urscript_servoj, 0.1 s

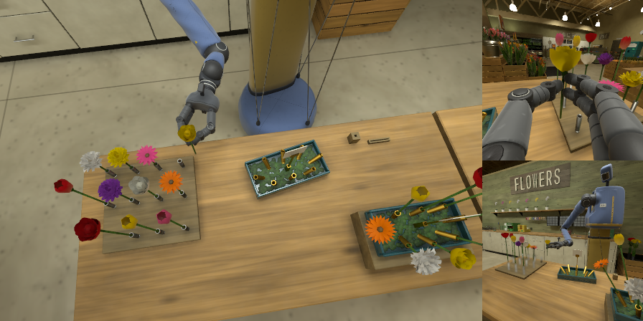R joints -39 37 -9 119 57 -8 117, 484 -595 968, 86 -51 1, -51 -86 -1, 0, tips 0 -10 176, 15 12 177, -15 11 178. Torso joints 889. Base. Camera 869 -557 1711, -33 11 -94, 33 95 -1
servoj([-0.6867, 0.6427, -0.1514, 2.0784, 0.9951, -0.1425, 2.0474])
rq_move(255)
set_thumb([0.000, -0.010, 0.176])
set_index([0.015, 0.012, 0.177])
set_middle([-0.015, 0.011, 0.178])
set_torso([0.889])
set_base([0.000, 0.000, 0.0000])

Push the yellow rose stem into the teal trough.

servoj([-0.6945, 0.6447, -0.2132, 2.0635, 0.9742, 0.0192, 2.0597])
set_thumb([0.000, 0.001, 0.171])
set_index([0.015, 0.003, 0.174])
set_middle([-0.015, 0.001, 0.174])
set_torso([0.888])
